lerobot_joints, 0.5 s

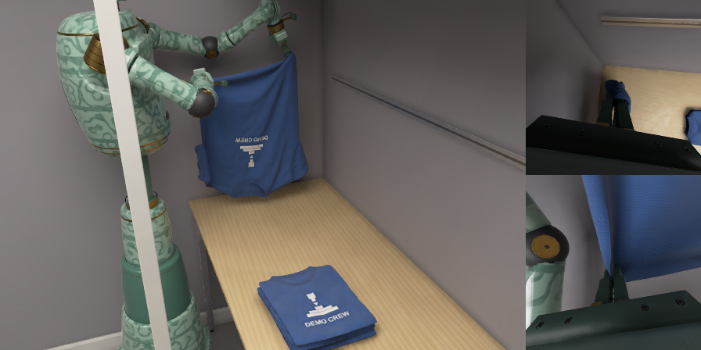R joints 58 3 -92 100 53 -16 95, 259 262 621, -8 98 -20, 14 -18 -97, 4. L joints 67 23 -25 65 69 -131 60, 627 353 696, 36 21 -91, 14 -98 -17, 6. Torso joints 754. Base. Camera 404 -1722 1072, 4 91 -41, 100 -6 -4
{"right_j1.pos": 57.6, "right_j2.pos": 3.4, "right_j3.pos": -91.8, "right_j4.pos": 100.2, "right_j5.pos": 53.1, "right_j6.pos": -15.7, "right_j7.pos": 95.1, "right_grip.pos": 4, "left_j1.pos": 66.9, "left_j2.pos": 22.5, "left_j3.pos": -25.0, "left_j4.pos": 65.3, "left_j5.pos": 69.2, "left_j6.pos": -131.2, "left_j7.pos": 59.9, "left_grip.pos": 5, "t1.pos": 754.3, "forward.pos": 0.0, "left.pos": 0.0, "turn_left.pos": 0.0}

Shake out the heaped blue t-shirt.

{"right_j1.pos": 60.3, "right_j2.pos": -1.8, "right_j3.pos": -96.4, "right_j4.pos": 95.0, "right_j5.pos": 38.3, "right_j6.pos": -11.6, "right_j7.pos": 110.6, "right_grip.pos": 3, "left_j1.pos": 67.2, "left_j2.pos": 24.1, "left_j3.pos": -24.4, "left_j4.pos": 62.3, "left_j5.pos": 69.6, "left_j6.pos": -131.7, "left_j7.pos": 57.8, "left_grip.pos": 7, "t1.pos": 754.2, "forward.pos": 0.0, "left.pos": 0.1, "turn_left.pos": 0.0}
